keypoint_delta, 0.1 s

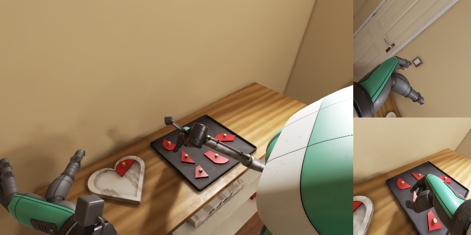R 18 646 680, -41 90 13, 31 0 95, 15, tips 15 26 125, 15 68 126, 7 44 74, -10 40 66, -21 39 59. L -223 309 281, -29 -3 96, 96 4 29, 96, tips 15 12 123, 21 -106 124, 4 -106 125, -13 -107 122, -28 -104 102. Base. Camera 748, 2 60 80, 100 -3 0

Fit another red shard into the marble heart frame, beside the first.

R552502505505501516509501505t500500500i500500500m499500500r500500500l500500500 L500500500 B500500500
